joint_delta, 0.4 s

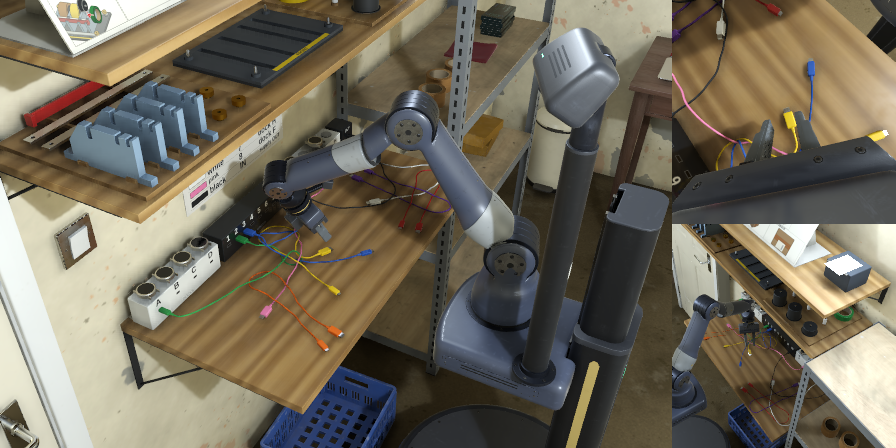R joints -15 44 74 -22 82 138, 514 40 990, -19 -44 -88, -90 43 -2, 33. Torso joints 528. Base. Camera -216 1256 2085, 39 -69 -60, -88 -48 -1

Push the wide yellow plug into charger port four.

R498524506507476520500 B500500500
